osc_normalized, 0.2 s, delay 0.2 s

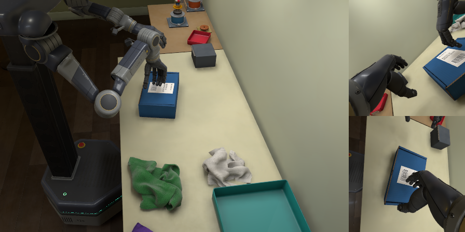R 427 -56 140, -15 -39 -91, 34 84 -42, 74, tips 15 3 124, 21 93 126, 4 92 125, -12 88 122, -28 93 108. L 423 190 166, 48 -13 -87, -83 23 -50, 80, tips 15 1 124, 21 -94 126, 4 -94 125, -12 -95 122, -28 -95 107. Base. Camera 591 -1181 1034, -4 72 -69, 100 6 0

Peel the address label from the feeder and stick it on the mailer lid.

[0.032, -0.224, 0.092, 0.087, -0.040, -0.128, -0.67, 0.000, 0.000, 0.000, 0.000, 0.000, 0.000, 0.000, 0.000, 0.000, 0.000, 0.000, 0.000, 0.000, 0.000, 0.000, 0.000, 0.000, 0.000, 0.000, 0.000, 0.000, -0.67, 0.000, 0.000, 0.000, 0.000, 0.000, 0.000, 0.000, 0.000, 0.000, 0.000, 0.000, 0.000, 0.000, 0.000, 0.000, 0.000, 0.000, 0.000]
